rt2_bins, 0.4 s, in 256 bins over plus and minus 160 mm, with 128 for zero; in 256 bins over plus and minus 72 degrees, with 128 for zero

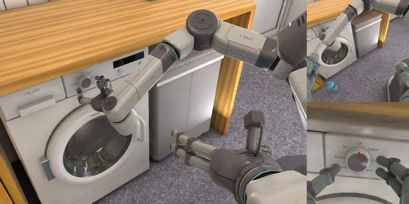R 872 -307 777, 71 -71 0, -70 -70 15, 61, tips 0 -39 145, 12 39 147, -12 39 147. L 465 140 998, 19 -85 -49, -98 -14 -14, 126, tips 0 75 145, 12 -74 147, -12 -74 147. Camera 535 471 1342, 10 -78 -62, -99 -13 0

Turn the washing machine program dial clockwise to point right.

0 141 116 128 128 128 128 160 128 136 127 128 122 127 128 122 127 128 128 128 128 128 128 0 128 128 128 128 128 128 128 128 128
